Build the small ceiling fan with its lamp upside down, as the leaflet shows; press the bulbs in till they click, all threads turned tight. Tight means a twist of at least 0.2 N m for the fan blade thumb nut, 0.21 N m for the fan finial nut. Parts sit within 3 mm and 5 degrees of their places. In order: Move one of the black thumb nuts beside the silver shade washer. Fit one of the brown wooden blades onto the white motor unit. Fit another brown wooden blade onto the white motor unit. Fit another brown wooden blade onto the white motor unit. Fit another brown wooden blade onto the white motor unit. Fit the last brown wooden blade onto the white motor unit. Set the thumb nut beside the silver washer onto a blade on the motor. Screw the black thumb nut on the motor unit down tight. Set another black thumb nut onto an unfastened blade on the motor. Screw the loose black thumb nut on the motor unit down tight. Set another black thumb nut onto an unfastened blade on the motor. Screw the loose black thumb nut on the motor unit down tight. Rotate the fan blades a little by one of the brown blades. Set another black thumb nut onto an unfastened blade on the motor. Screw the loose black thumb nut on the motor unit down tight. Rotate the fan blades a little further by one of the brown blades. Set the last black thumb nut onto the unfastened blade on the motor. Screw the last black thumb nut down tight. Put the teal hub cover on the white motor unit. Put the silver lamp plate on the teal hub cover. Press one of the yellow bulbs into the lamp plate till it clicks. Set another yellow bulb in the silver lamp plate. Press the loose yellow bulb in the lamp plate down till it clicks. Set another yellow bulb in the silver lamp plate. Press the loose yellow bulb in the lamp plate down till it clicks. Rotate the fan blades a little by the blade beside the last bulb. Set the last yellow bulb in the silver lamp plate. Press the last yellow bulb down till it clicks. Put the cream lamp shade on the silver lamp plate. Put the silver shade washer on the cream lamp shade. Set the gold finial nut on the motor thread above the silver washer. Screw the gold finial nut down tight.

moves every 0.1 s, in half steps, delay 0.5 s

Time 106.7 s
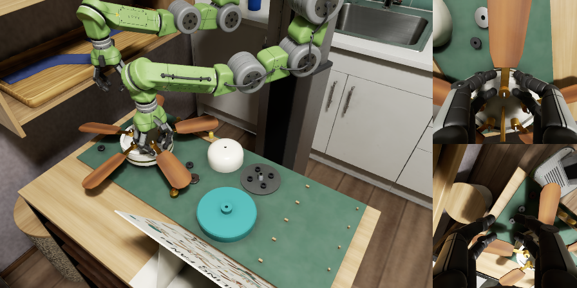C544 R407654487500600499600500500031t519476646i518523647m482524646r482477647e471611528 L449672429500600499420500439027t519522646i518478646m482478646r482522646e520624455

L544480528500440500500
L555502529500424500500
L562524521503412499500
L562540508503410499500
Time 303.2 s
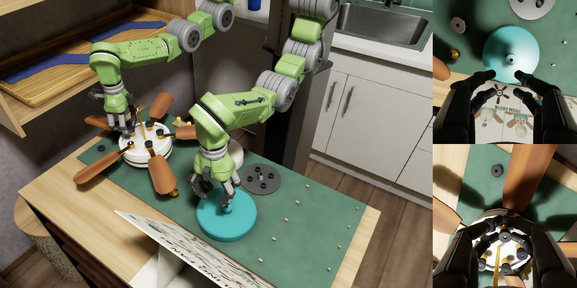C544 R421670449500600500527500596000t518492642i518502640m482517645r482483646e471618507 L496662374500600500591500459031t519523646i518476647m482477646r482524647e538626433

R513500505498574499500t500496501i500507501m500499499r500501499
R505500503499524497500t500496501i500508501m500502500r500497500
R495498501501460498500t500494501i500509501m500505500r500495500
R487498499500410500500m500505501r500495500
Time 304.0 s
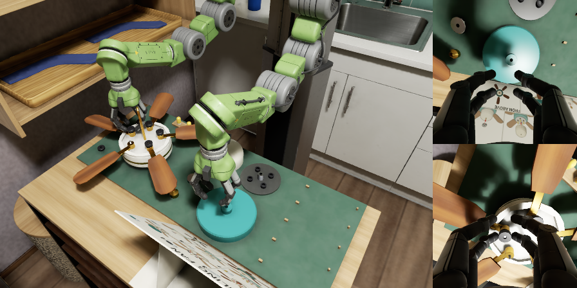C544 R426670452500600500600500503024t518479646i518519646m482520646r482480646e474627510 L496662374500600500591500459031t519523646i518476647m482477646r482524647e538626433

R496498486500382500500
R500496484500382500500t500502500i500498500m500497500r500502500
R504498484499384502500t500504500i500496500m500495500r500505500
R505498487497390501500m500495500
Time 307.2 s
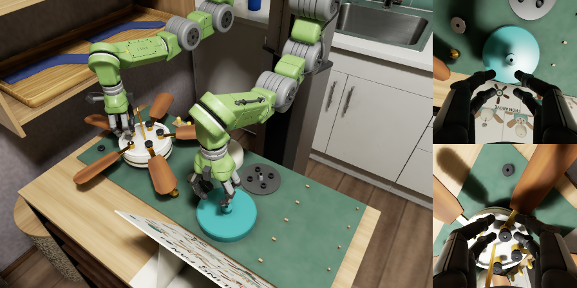C544 R421670447500600500484500599030t518477647i518523647m482523646r482477646e471616507 L496662374500600500591500459031t519523646i518476647m482477646r482524647e538626433

R497498521498614499500t500519490i500474486m500471486r500528486
R501498522498618499500t500518491i500475487m500470485r500530485
R505498519500618500500t500509496i500487494m500473488r500527487e504516509
R510498519500618500500t500502499i500496499m500482493r500519492
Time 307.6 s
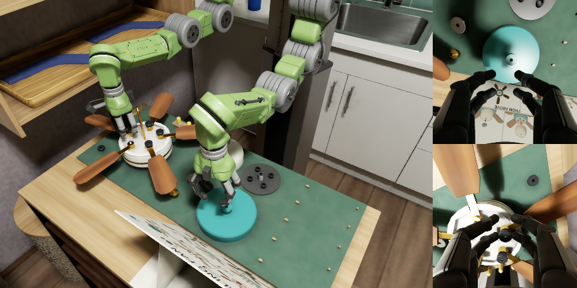C544 R422669445500600500444500583019t518483647i518518647m482520647r482481647e471613505 L496662374500600500591500459031t519523646i518476647m482477646r482524647e538626433

R513496517500618500500t500489504i500513506m500498501r500501501
R515498513500618500500
R517498510501618498500m500497501
R517500507501610498500t500494501i500509502m500500501r500499500
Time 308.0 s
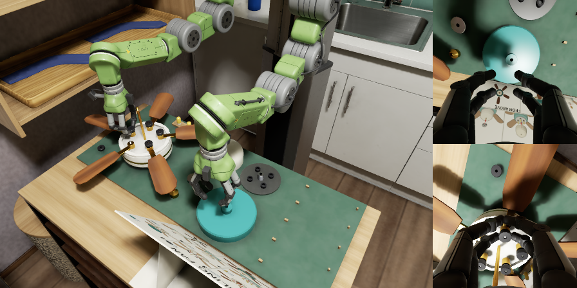C544 R421670449500600500527500596000t518494642i518504640m482517645r482483646e471618507 L496662374500600500591500459031t519523646i518476647m482477646r482524647e538626433

R511500504500574500500t500492501i500509501m500505500r500495500
R505500503500534500500m500506499r500494499
Rt500496500i500504500m500505499
Rt500499500m500502499r500498499
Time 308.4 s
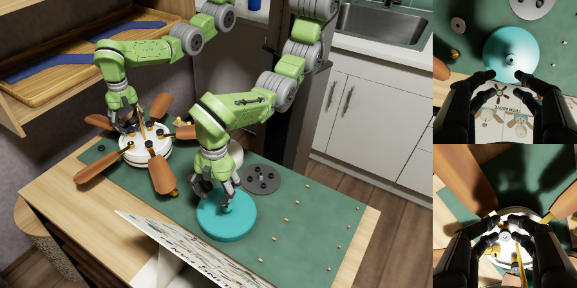C544 R423669452499600499586501551011t518486645i518512645m482519647r482481647e473623510 L496662374500600500591500459031t519523646i518476647m482477646r482524647e538626433

hold
Rr500501500
R501498503500492500500
R495498501500452500500
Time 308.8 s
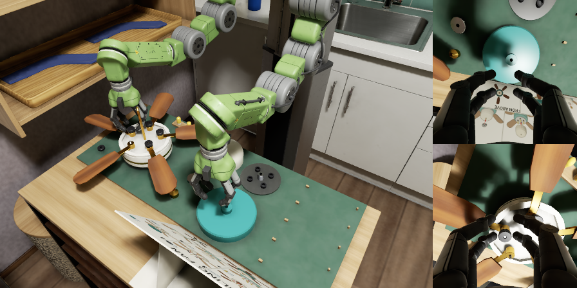C544 R426670452500600500600500496031t518476647i518523647m482523647r482477647e474626510 L496662374500600500591500459031t519523646i518476647m482477646r482524647e538626433

R487498499500410500500
R484498496500388500500
R485498494500384500500
R489498491500384500500
R493498489499384502500
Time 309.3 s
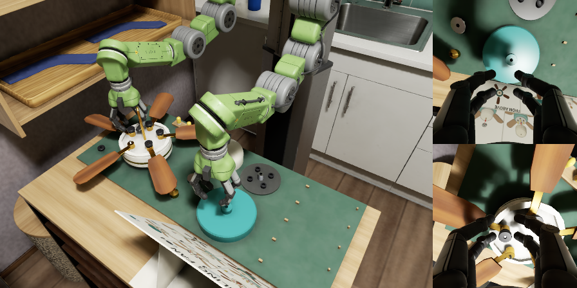C544 R426670452500600500600500498032t518476647i518524647m482524646r482476646e474626510 L496662374500600500591500459031t519523646i518476647m482477646r482524647e538626433

R496498486499384502500
R499498486500384500500t500503500i500497500m500498500r500502500
R502498485500384500500t500505500i500494500m500495500r500505500
R505500487498390499500t500505500
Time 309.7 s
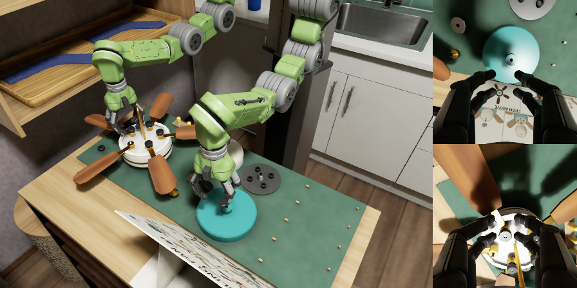C544 R423670451500600500581500559032t518476647i518524647m482524646r482476646e472621509 L496662374500600500591500459031t519523646i518476647m482477646r482524647e538626433

R507498492498428499500t500505500i500494500m500495500r500505500
R503498499499476502500t500502500i500499500m500498500r500502500
R499498509499538502500t500507497i500489495m500489496r500511496
R495498518500590500500t500516493i500476488m500474489r500525489
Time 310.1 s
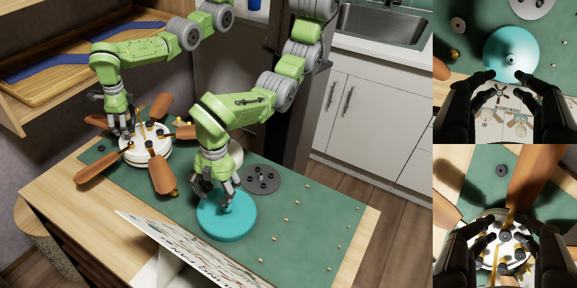C544 R421669448500600501497499600031t518476647i518523647m482524646r482477646e471616506 L496662374500600500591500459031t519523646i518476647m482477646r482524647e538626433

R497498521498612499500t500524487i500465479m500463479r500536479
R500498521498616499500i500474484m500464479r500536479
R505498519500616500500t500492504i500513506m500499501r500501501
R508496518500616500500t500491504i500515507
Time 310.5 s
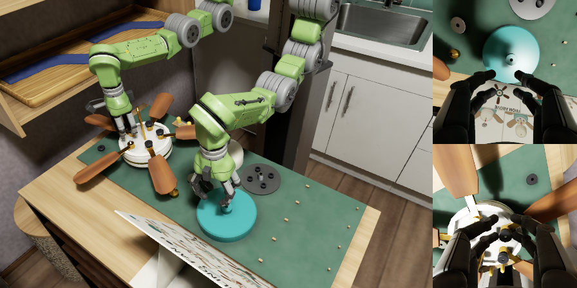C544 R422670445500600500447500585019t518483647i518517647m482520647r482481647e471613505 L496662374500600500591500459031t519523646i518476647m482477646r482524647e538626433

R512498516500616500500t500491504
R514500515501618498500m500497500r500503500
R517500510501618498500m500496500r500504500
R517500507500608500500t500496500i500504500m500499499r500500499
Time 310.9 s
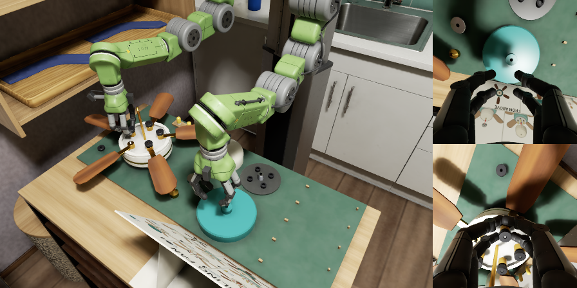C544 R421670449500600499518501598000t518492642i518502640m482517645r482483645e471618508 L496662374500600500591500459031t519523646i518476647m482477646r482524647e538626433

R513500505500572500500t500493500i500508500m500504499r500495499
R505500503500524500500i500507500m500505499r500494499
R495498501501462498500m500505499r500495499
R487498499501412498500m500503500r500498500e490472494 Le498502499
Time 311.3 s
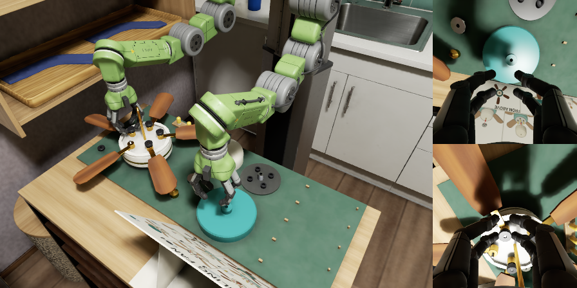C544 R423669452500600500587501550017t518483646i518516646m482519647r482481647e473624510 L496662374500600500591500459031t519523646i518476647m482477646r482524647e538626433

R484498496500388500500m500501500
R486498492499384502500
R489500491500384500500
R491496488500384500500
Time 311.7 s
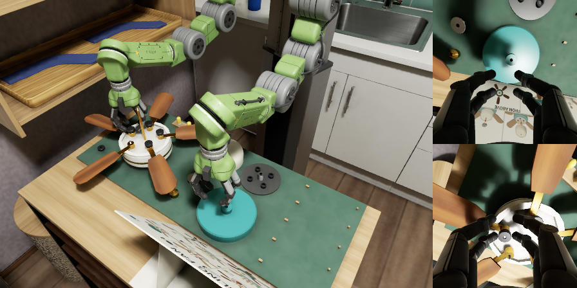C544 R426670452499600500600501499029t518477647i518522647m482522647r482478647e474627510 L496662374500600500591500459031t519523646i518476647m482477646r482524647e538626433

R495498488500384500500
R499498486497384501500t500503500i500497500m500497500r500503500
R503498486497384501500t500505500i500495500m500495500r500505500
R505498487500390500500t500505500i500495500m500495500r500505500
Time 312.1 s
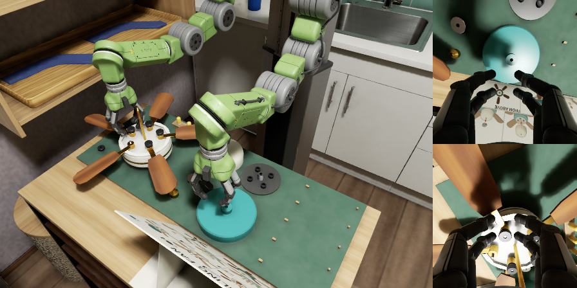C544 R423670451500600500574500567032t518476647i518524647m482524647r482476647e472621509 L496662374500600500591500459031t519523646i518476647m482477646r482524647e538626433

R505498491500426500500t500505500i500495500m500495500r500505500
R503498499500476500500t500503499i500495499m500495499r500505499
R499498509500540500500t500512495i500482493m500482493r500518493
R496498516497590501500t500521490i500470484m500468483r500532483
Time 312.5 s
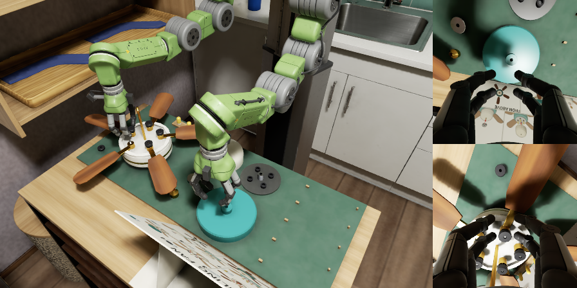C544 R421670448500600500497500600031t518477647i518524647m482524647r482476647e471616507 L496662374500600500591500459031t519523646i518476647m482477646r482524647e538626433

R497498521497612501500t500524487i500467479m500461477r500538477
R501498522500616500500t500514493i500481489m500465481r500534481
R505498519501616498500t500490504i500513506m500499501r500501501
R508496518500616500500i500514507
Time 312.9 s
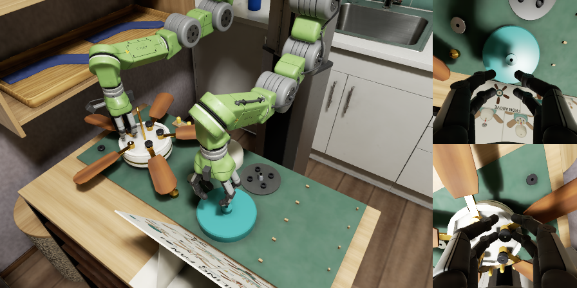C544 R422670445500600500446500584019t518483646i518518647m482520647r482481647e471613505 L496662374500600500591500459031t519523646i518476647m482477646r482524647e538626433

R512498516500618500500t500490504m500498501
R515500513500618500500t500496502m500496500r500503500
R517500510501616498500m500495500
R518500508501608498500t500496500i500504500m500499499r500500499
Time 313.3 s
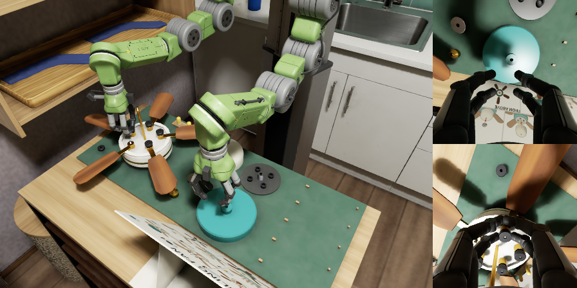C544 R421670449500600500518500598000t518493642i518503640m482517645r482483646e471618508 L496662374500600500591500459031t519523646i518476647m482477646r482524647e538626433

R513500505500574500500t500493500i500508500m500504499r500495499
R505500503500534500500i500506500m500505498r500495499
Ri500504500r500496499
hold
